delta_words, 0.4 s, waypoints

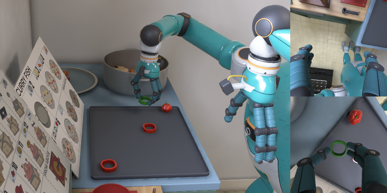R 50 579 1135, 0 100 2, 81 1 -59, 41, tips 0 -30 145, 12 28 147, -12 28 147. L 244 388 625, 0 100 0, -26 0 96, 126, tips 0 75 145, 12 -74 147, -12 -74 147. Base. Camera 651, 4 45 89, 100 -8 0

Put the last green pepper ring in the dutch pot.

R left 32 up 62 away 73 cw 1 close 15t500504500i500497500m500497500 L right 0 B500500500
